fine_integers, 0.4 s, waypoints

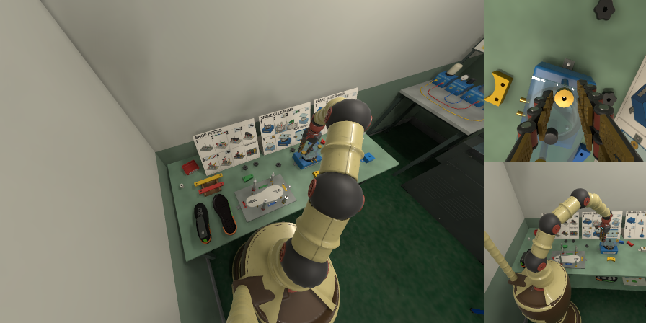R 620 -347 151, -1 -1 -100, 84 54 -1, 33. Base. Camera 50 174 1014, 54 -10 -84, -18 -98 0
61958,-34720,15082,-15113,-27499,123,3287,0,0,0

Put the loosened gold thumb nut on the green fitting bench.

61901,-34698,15112,-26177,-17399,50,3290,20,-3,0
